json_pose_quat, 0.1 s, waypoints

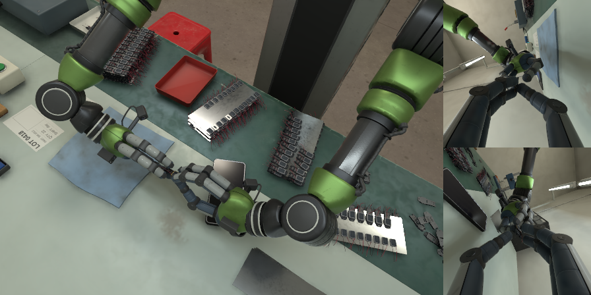R 445 -56 107, 0 100 6, 24 -6 97, 15, tips 0 -17 145, 12 16 146, -12 16 147. L 441 -18 110, 8 -99 6, 33 -3 -94, 0, tips 0 8 145, 12 -7 146, -12 -7 147. Camera 637 151 621, -49 -25 -84, -56 82 9
{"right": {"position": [0.445, -0.056, 0.107], "rotation": [0.091, -0.083, -0.681, -0.722], "gripper": 0.015, "thumb": [0.000, -0.017, 0.145], "index": [0.012, 0.016, 0.146], "middle": [-0.012, 0.016, 0.147]}, "left": {"position": [0.441, -0.018, 0.110], "rotation": [0.150, 0.086, 0.681, -0.712], "gripper": 0.000, "thumb": [0.000, 0.008, 0.145], "index": [0.012, -0.007, 0.146], "middle": [-0.012, -0.007, 0.147]}}

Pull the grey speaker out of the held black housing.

{"right": {"position": [0.445, -0.079, 0.107], "gripper": 0.016, "thumb": [0.000, -0.016, 0.145]}, "left": {"thumb": [0.000, 0.002, 0.142], "index": [0.012, -0.002, 0.144], "middle": [-0.012, -0.002, 0.144]}}
